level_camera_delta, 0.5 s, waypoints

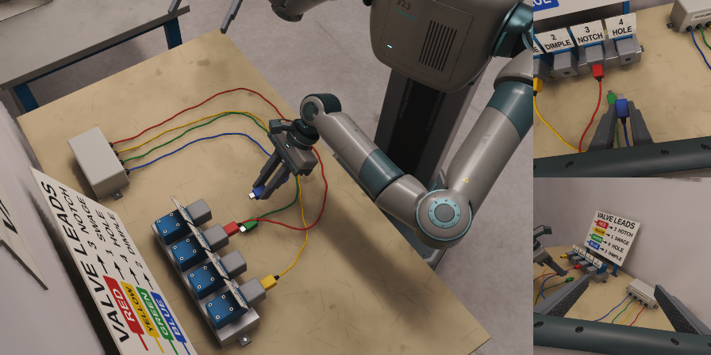R -179 919 1058, -37 28 -89, -93 -8 36, 128. L -24 1126 692, -50 82 -26, -47 0 88, 23. Camera 2044, -1 84 54, 100 1 0

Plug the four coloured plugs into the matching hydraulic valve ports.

R500500499500500500500 L504500372499491500478
